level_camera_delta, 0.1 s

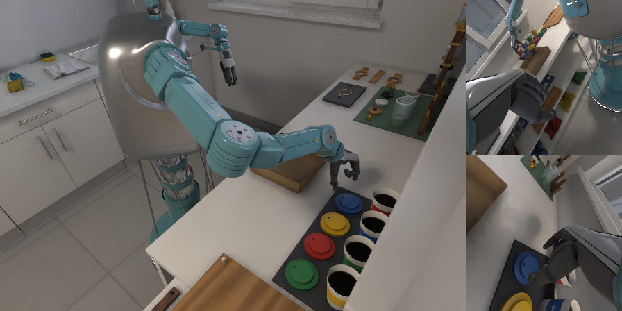R 300 652 643, 12 97 -20, 88 -1 48, 42, tips 15 8 125, 15 86 126, 6 44 74. L -64 579 1261, 0 100 0, -44 0 90, 29, tips 15 -25 124, 21 -69 125, 4 -69 125. Base. Camera 743, -5 63 78, 100 7 0

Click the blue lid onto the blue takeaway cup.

R513520482498505498503t500498500i500503500m500500501 L500500500500500500501t500500500i500500500m500500500 B500500500
